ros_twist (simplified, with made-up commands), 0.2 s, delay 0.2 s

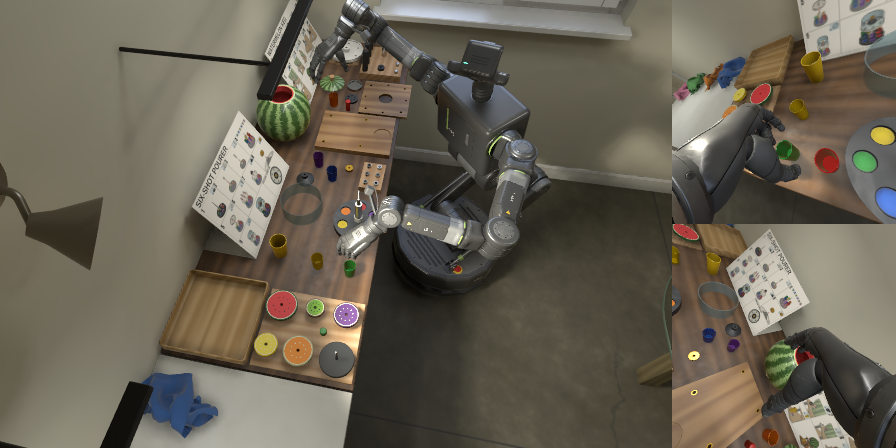R 432 -350 321, 0 0 -100, 100 0 0, 96, tips 15 -12 123, 21 106 124, 4 106 125, -13 107 122, -28 104 102. L 646 194 109, -1 -12 -99, -100 8 0, 41, tips 15 -8 124, 15 -85 126, 7 -44 74, -10 -40 65, -21 -38 58. Base. Camera 982 817 1314, -23 -50 -83, -89 46 -3

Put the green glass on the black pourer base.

right_twist: {linear: {x: 0.000, y: 0.000, z: 0.000}, angular: {x: 0.00, y: 0.00, z: 0.00}}
right_gripper: {position: 0.096}
right_thumb: {thumb_x: 0.000, thumb_y: 0.000, thumb_z: 0.000}
right_index: {index_x: 0.000, index_y: 0.000, index_z: 0.000}
right_middle: {middle_x: 0.000, middle_y: 0.000, middle_z: 0.000}
right_ring: {ring_x: 0.000, ring_y: 0.000, ring_z: 0.000}
right_little: {little_x: 0.000, little_y: 0.000, little_z: 0.000}
left_twist: {linear: {x: 0.010, y: 0.011, z: -0.052}, angular: {x: 0.04, y: -0.01, z: -0.04}}
left_gripper: {position: 0.040}
left_thumb: {thumb_x: 0.000, thumb_y: 0.000, thumb_z: 0.000}
left_index: {index_x: 0.000, index_y: 0.000, index_z: 0.000}
left_middle: {middle_x: 0.000, middle_y: 0.000, middle_z: 0.000}
left_ring: {ring_x: 0.000, ring_y: 0.000, ring_z: 0.000}
left_little: {little_x: 0.000, little_y: 0.000, little_z: 0.000}
cmd_vel: {linear: {x: 0.000, y: 0.000}, angular: {z: 0.00}}
